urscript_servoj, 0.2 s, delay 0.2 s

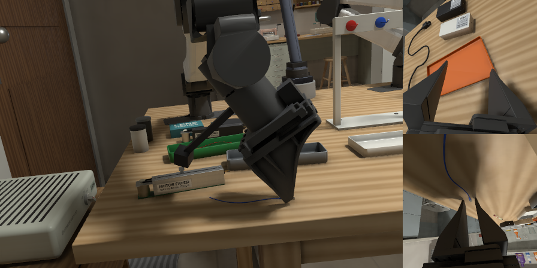R joints -5 53 54 61 57 -69, 577 -287 14, 21 52 -83, -93 38 0, 18. L joints -34 -63 165 31 58 109, 288 303 107, 81 -9 -58, -48 -66 -57, 75. Camera 991 -452 231, -95 15 -28, 19 98 -11
servoj([-0.0842, 0.9176, 0.9488, 1.0730, 1.0025, -1.2095]) # right
rq_move(194) # right
servoj([-0.5938, -1.1028, 2.8868, 0.5383, 1.0193, 1.9053]) # left
rq_move(0) # left

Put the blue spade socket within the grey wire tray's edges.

servoj([-0.0845, 0.9161, 0.9514, 1.0716, 0.9984, -1.2047]) # right
rq_move(255) # right
